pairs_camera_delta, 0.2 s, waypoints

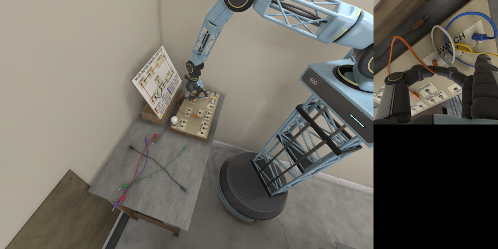R 48 -191 1231, 0 59 81, 82 -46 34, 0, tips 0 -14 157, 30 104 173, 0 10 160, -30 100 174. Base. Camera 1732, 6 -61 -79

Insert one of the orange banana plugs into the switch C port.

position x=+0 y=+8 z=+11 rotation rx=-0.1 ry=+0.2 rz=-0.1 grip=-1 thumb thumb_x=+0 thumb_y=+13 thumb_z=-8 index index_x=+0 index_y=+4 index_z=-3 middle middle_x=+0 middle_y=-23 middle_z=-15 ring ring_x=+0 ring_y=-4 ring_z=+2 | base forward=+0 left=+0 turn_left=+0.0
